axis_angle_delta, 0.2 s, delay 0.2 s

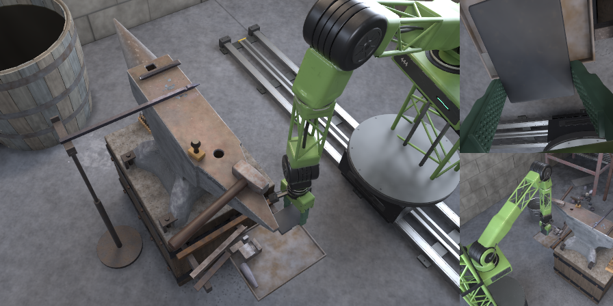R 686 206 526, -2 12 -99, 20 -97 -12, 71. Camera 1125 718 1736, -22 -55 -81, -93 36 1

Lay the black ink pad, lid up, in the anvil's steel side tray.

position: -0.3 1.4 -6.5; rotation: -0.15 0.31 0.94 0.3; gripper: 6.2
